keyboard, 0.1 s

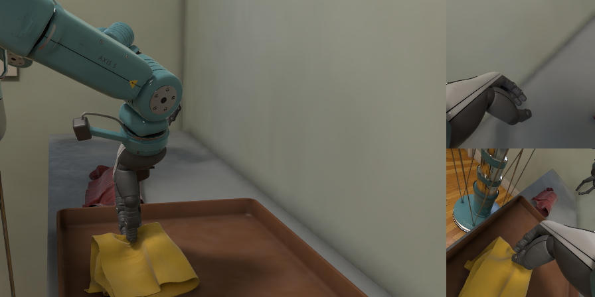R -124 292 777, 6 97 -22, -27 23 93, 0, tips 15 38 124, 21 53 125, 4 54 125. L -149 230 1402, 0 100 0, -97 0 -25, 20, tips 15 -29 124, 21 -64 126, 4 -64 126. Base. Camera 353, 1 21 98, 100 -3 0

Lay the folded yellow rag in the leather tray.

R> a4 f7 w13 k1 l1
